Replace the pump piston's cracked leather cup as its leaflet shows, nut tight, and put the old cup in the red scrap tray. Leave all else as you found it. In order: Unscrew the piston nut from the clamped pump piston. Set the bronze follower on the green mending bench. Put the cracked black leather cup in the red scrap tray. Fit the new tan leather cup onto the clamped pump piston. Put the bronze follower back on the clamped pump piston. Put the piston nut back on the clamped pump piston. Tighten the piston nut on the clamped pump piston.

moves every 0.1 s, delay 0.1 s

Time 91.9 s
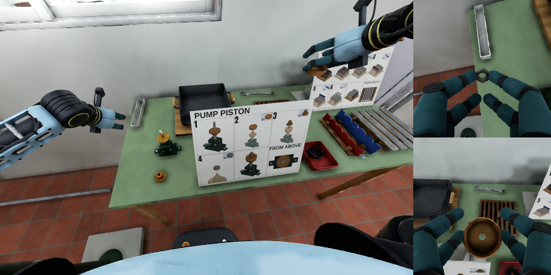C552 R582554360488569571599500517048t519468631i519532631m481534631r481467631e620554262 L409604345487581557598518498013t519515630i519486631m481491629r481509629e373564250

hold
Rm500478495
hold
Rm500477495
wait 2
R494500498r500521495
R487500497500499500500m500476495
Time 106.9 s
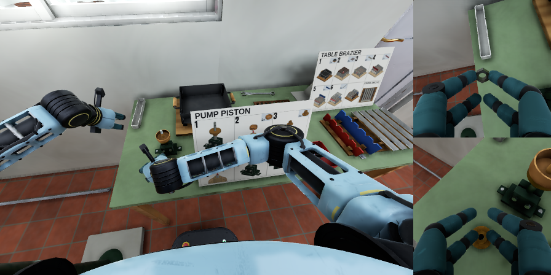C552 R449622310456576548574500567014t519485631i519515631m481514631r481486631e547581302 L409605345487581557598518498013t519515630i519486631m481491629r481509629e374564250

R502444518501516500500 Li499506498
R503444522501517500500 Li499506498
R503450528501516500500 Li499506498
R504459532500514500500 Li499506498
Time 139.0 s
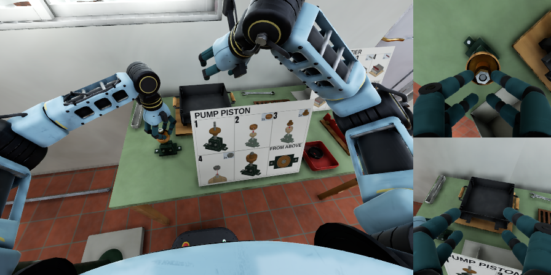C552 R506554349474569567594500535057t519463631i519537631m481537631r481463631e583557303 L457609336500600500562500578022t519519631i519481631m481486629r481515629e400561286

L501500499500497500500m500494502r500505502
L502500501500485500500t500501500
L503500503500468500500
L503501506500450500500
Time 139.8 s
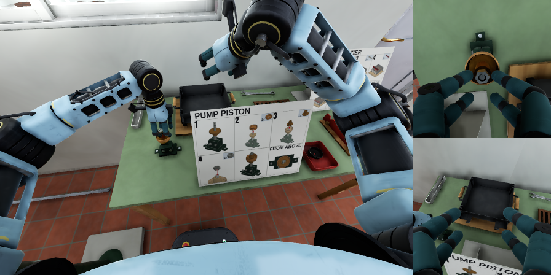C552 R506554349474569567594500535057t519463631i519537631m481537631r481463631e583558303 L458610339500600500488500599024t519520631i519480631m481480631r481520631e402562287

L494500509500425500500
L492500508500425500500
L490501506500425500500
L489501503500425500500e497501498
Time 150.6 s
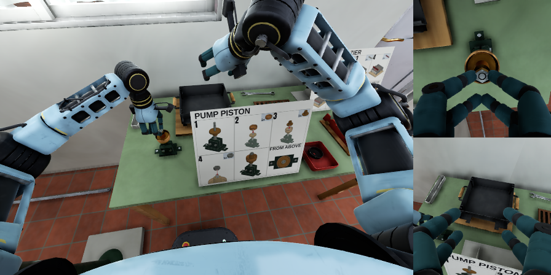C552 R506554349474569567594500535057t519463631i519537631m481537631r481463631e583557303 L449610340500600500479500402012t519514631i519486630m481493628r481506628e398566283

L506500509500573500500
L508500507500573500500
L509500506500573500500
L510500504500573500500t499493498i500511496m500502499r500497499
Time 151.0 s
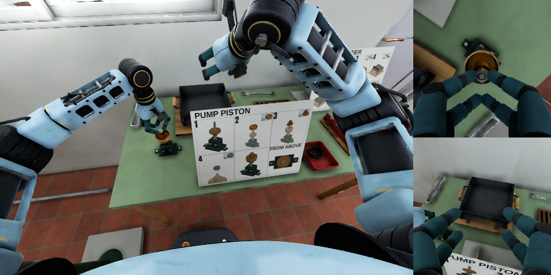C553 R506554349474570567594500535057t519463631i519537631m481537631r481463631e583557302 L451610343500600500413500450012t519514631i519485630m481493628r481506628e401564285

L511501501500573500500
L512501498500574500500t500494498i500510496r500498499e506494505
L512501496500574500500t500495498i500509496m500501500r500499499
L511500494500573500500t500496498i500507497m500499500r500501500
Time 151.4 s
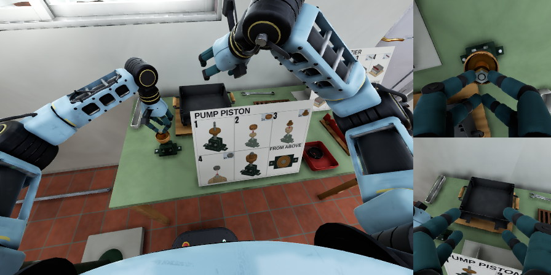C553 R506554349474570567594500535057t519463631i519537631m481537631r481463631e583557302 L455610343500600500405500532012t519514631i519485630m481492628r481506628e403563287

L509500492500573500500t500497499m500498501r500502501
L508500490500573500500t500495498i500508497m500500501r500500499
L506501488500573500500t500493498i500511496m500504499r500496499
L503501488500573500500t500492497i500512495m500505498r500495498e494494497
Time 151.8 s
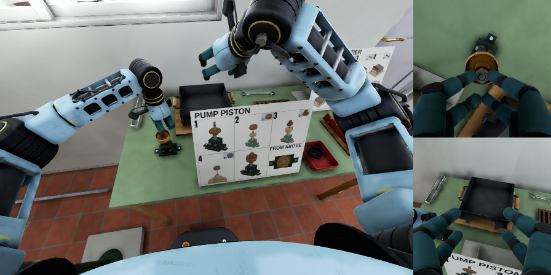C552 R506554349474569567594500535057t519463631i519537631m481537631r481463631e583557303 L457610340500600500460500592013t518514631i519485630m481492629r481507628e403562287

L501500487500573500500t500491497i500513495m500505497r500495498
L498500487500573500500t500492497i500511496m500504498r500497499
L497500489500564500500t500496498i500506498m500502499r500498499
L497500492500547500500t500499500i500499500m500500501r500501500
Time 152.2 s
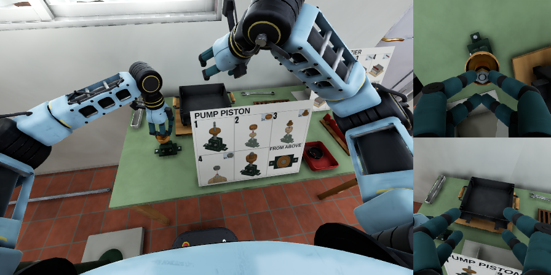C552 R506554349474569567594500535057t519463631i519537631m481537631r481463631e583557303 L457610337500600500540500592013t518514631i519486630m481493628r481506628e400561286

L497500495500528500500t500502500i500498500m500497500r500502500
Lt500504500i500496500m500496500r500504500
L500501498499505500500t500504500i500496500m500495500r500505500
Li500498500
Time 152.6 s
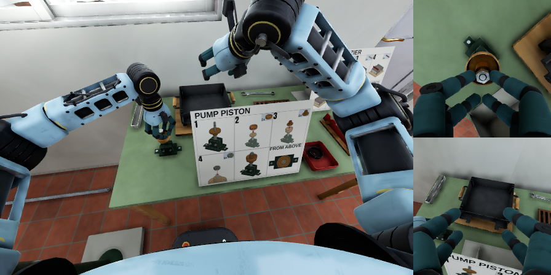C552 R506554349474569567594500535057t519463631i519537631m481537631r481463631e583557303 L457610336500600500561500579020t518518631i519482630m481489629r481509628e400561285

Lm500494501r500507501
Lt500501500i500499500m500494502r500507502
L500500499501497500500i500499501m500494502r500507503
L501500501501485500500r500505502
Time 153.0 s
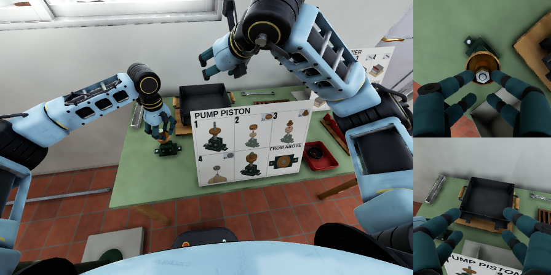C552 R506554349474569567594500535057t519463631i519537631m481537631r481463631e583557303 L457610336500600499561501579023t519520631i519481630m481484630r481516629e400561286

L502500504500468500500m500497501
L503501507500451500500i500499500
L503501509500438500500r500501500e508501505
L501501510500431500500e507501504
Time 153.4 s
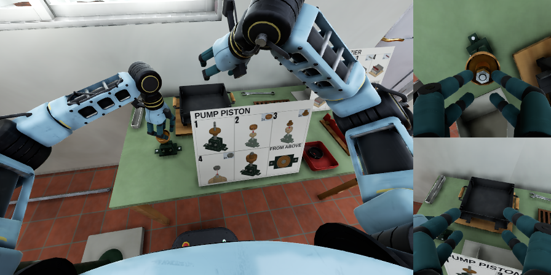C552 R506554349474569567594500535057t519463631i519537631m481537631r481463631e583557303 L458610337500600500528500596024t519520631i519480631m481480631r481519631e401562286

L499500510500428500500e506499504
L496500510500427500500r500501500
L494500509501427500500
L492500508501427500500
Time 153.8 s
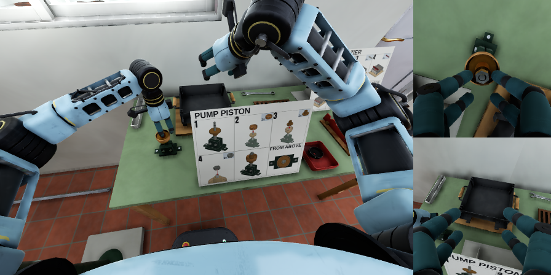C552 R506554349474569567594500535057t519463631i519537631m481537631r481463631e583557303 L457610341500600499448501586024t519520631i519480631m481480631r481520631e403562287

L490501506500427500500
L489501503500428500500
L489501501500428500500e496502497
L489500499500427500500
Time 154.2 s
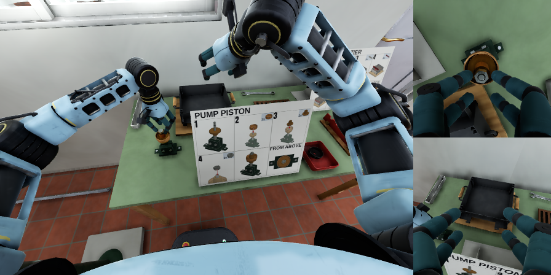C552 R506554349474569567594500535057t519463631i519537631m481537631r481463631e583557303 L453610343500600500400500509024t519520631i519480631m481480631r481520631e402564287

L489500496500427500500
L489501494500427500500
L491501492500427500500
L492501490500427500500e492504494
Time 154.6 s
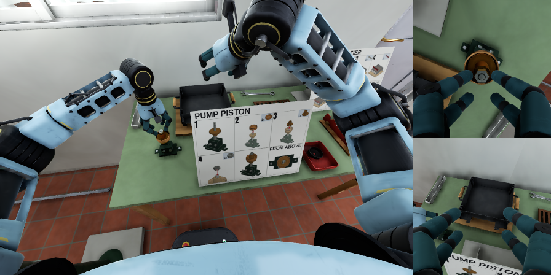C552 R506554349474569567594500535057t519463631i519537631m481537631r481463631e584558303 L450610342500600500420500440024t519520631i519480631m481480631r481520631e401565285

L494500489500427500500e492503494
L497500488500427500500e493504494
L499500487500427500500e495505495
L502501487500427500500e496506495
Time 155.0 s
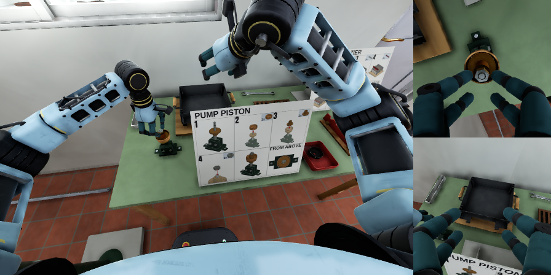C552 R506554349474569567594500535057t519463631i519537631m481537631r481463631e584557303 L448610339500600500502500400024t519520631i519480631m481480631r481520631e397567283

L504501488500427500500
L506501489500427500500
L508500491500427500500
L510501492500427500500
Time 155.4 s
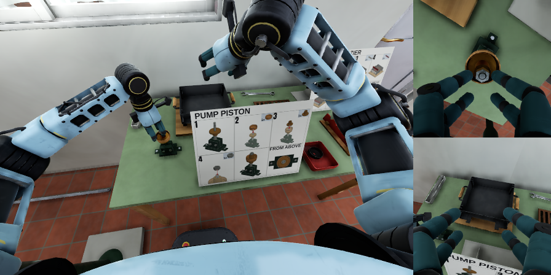C552 R506554349474569567594500535057t519463631i519537631m481537631r481463631e584558303 L450610335500600500576500435024t519520631i519480631m481480631r481520631e397569282

L510501495500430500500t500495500i500505500m500505500r500496500e505506502
L509501497500445500500
L506500498500462500500t500495500i500505500m500505500r500496500
L503500499500480500500t500499500i500501500m500501500r500498500
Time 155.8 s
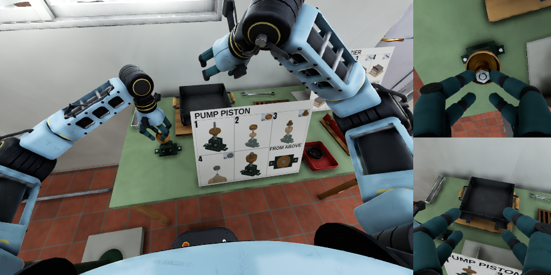C552 R506554349474570567594500535057t519463631i519537631m481537631r481463631e583557303 L453610334500600500600500496016t518516631i519484631m481484631r481517631e399571283

Lt500497498i500504498m500504498r500496498
Lt500493497i500509496m500509496r500492497
Lt500491496i500512495m500512495r500489495
Lt500492497i500510496r500492497
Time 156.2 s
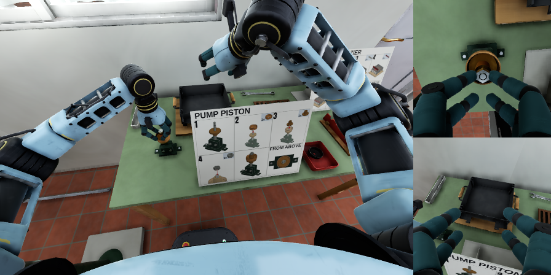C552 R506554349474569567594500535057t519463631i519537631m481537631r481463631e583557303 L453610334500600500600500504013t518515630i519486630m481492628r481510628e399571283

Lt500492497i500510496r500495498
L499500499501508500500m500503499
L496500499501523500500
L493500500500541500500
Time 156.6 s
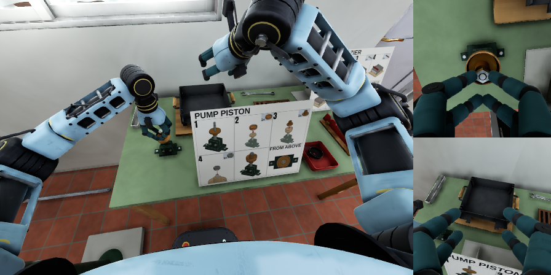C552 R506554349474569567594500535057t519463631i519537631m481537631r481463631e583557303 L453610334500600500600500495012t518515630i519486630m481494627r481508627e399571282

L491500501500556500500
L490500504500566500500
L491500506500571500500
L492500507500572500500e497490501
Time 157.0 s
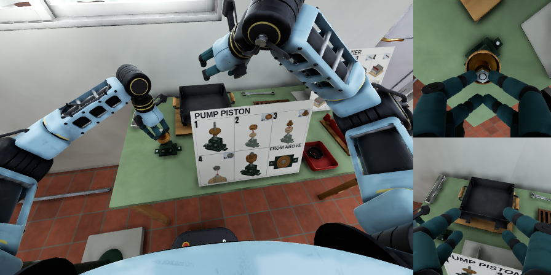C552 R506554349474569567594500535057t519463631i519537631m481537631r481463631e584557303 L450610335500600500574500432012t519515630i519486630m481494627r481508627e397570282

L494500509500573500500e499490502
L496500510500573500500e502491504
L499500511500573500500e504492505
L501500510500573500500
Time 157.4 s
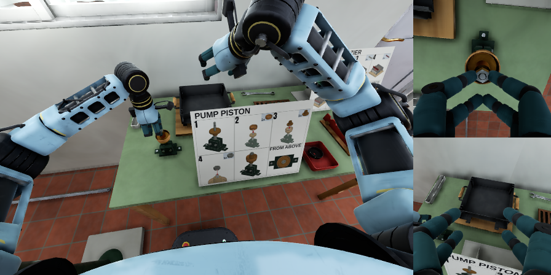C552 R506554349474569567594500535057t519463631i519537631m481537631r481463631e583557303 L448610339500600500499500400012t519514630i519486630m481494627r481508627e398567283

L503500510500573500500
L505500509500573500500
L508500507500573500500
L509500506500573500500
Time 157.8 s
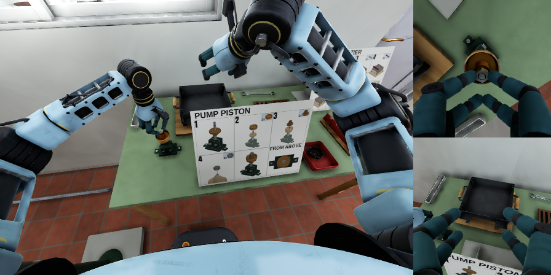C552 R506554349474569567594500535057t519463631i519537631m481537631r481463631e583557303 L450610342500600500425500434012t519514630i519486630m481494627r481508627e400565285

L510500504500573500500e507495505
L511500501500573500500e506493505
L512500498500573500500e505494504
L511500496500573500500e504496503
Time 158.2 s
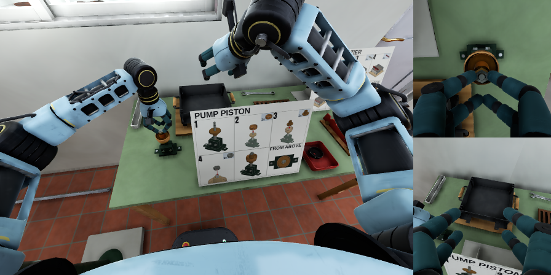C553 R506554349474569567594500535057t519463631i519537631m481537631r481463631e583557302 L454610343500600500401500511012t519514630i519485630m481494627r481508627e403563287

L510500494500573499500e502495502
L509500492500573500500
L508500490500573500500
L506500488500573500500
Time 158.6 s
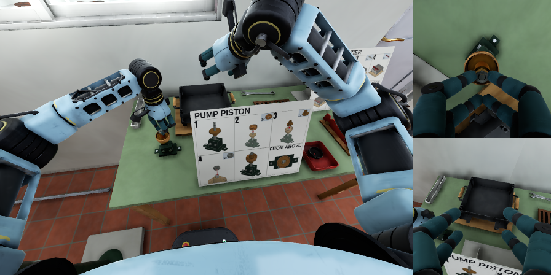C552 R506554349474569567594500535057t519463631i519537631m481537631r481463631e583557303 L457610342500600500434500575012t518514630i519485630m481494627r481508627e403562287

L503500487500573500500
L501500487500573500500
L498500487500573500500
L496500489500564500500t500497499i500506498m500501500r500499500e493497496
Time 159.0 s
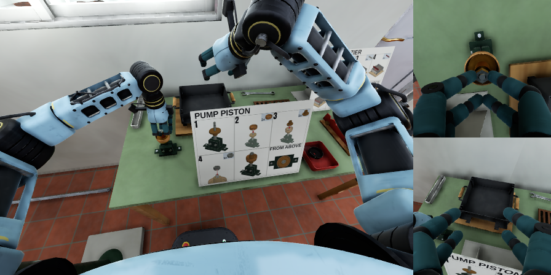C552 R506554349474569567594501535057t519463631i519537631m481537631r481463631e583557302 L458610338500600500522500598012t518514630i519486630m481494627r481508627e401562286

L496500492500547500500t500499500i500499500m500499500r500499500e493495496
L497500495500528500500t500502500i500498500m500498500r500502500
Lt500503500i500496500m500496500r500504500
L500501498500505500500m500497500
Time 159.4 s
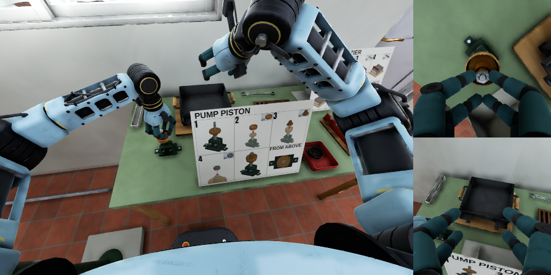C552 R506554349474569567594500535057t519463631i519537631m481537631r481463631e584557303 L457610336500600500559500580016t518516631i519484630m481493628r481509628e400561285

Li500499500
Lt500501500i500499500m500494501r500503501
Lt500501500m500492502r500505502
L500500499500497500500t500502501i500498501m500492503r500506503
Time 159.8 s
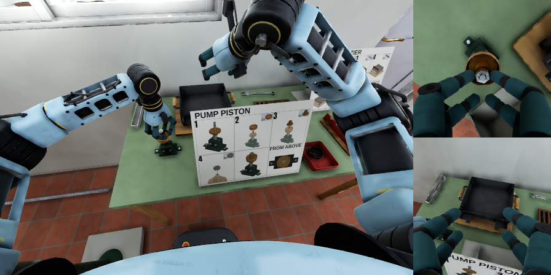C552 R506554349474569567594500535057t519463631i519537631m481537631r481463631e583557303 L457610336500600500561500579021t518518631i519482630m481487628r481513628e400561285

L501500501500485500500m500494503r500506503
L503500503500468500500m500496502
L503501507500450500500r500503501
L503501509500438500500
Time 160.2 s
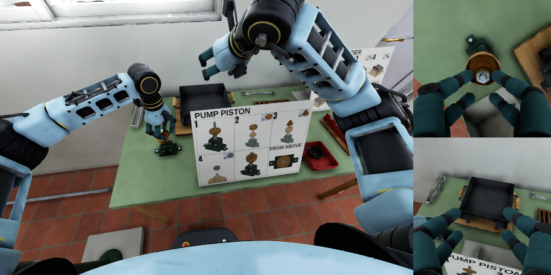C552 R506554349474569567594500535057t519463631i519537631m481537631r481463631e583557303 L457610337500600500543500590024t518520631i519480631m481481631r481519631e400561286

L501501510500431500500m500499500
L499500510500428500500e507502504
L496500510500427500500e505501503
L494500509500427500500e503500502
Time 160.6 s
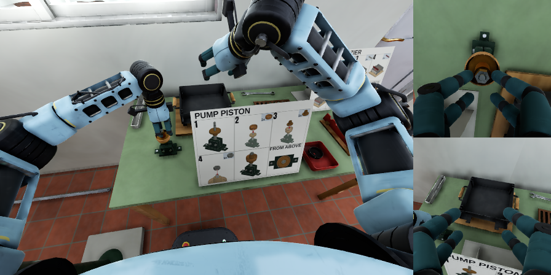C552 R506554349474569567594500535057t519463631i519537631m481537631r481463631e583557303 L458610340500600500467500594024t518520631i519480631m481480631r481520631e403563287

L492501508500427500500e500500500
L490501506500427500500
L489500503500427500500
L489500501500426501500
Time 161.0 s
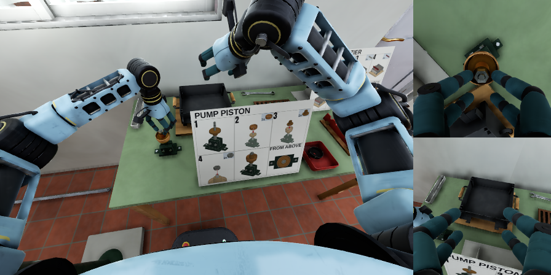C552 R506554349474569567594500535057t519463631i519537631m481537631r481463631e583557303 L454610343501600500404501529024t518520631i519480631m481480631r481520631e403563287

L488501498500426501500
L488501497500426500500
L489501494500427500500
L491500492500427500500e491503493
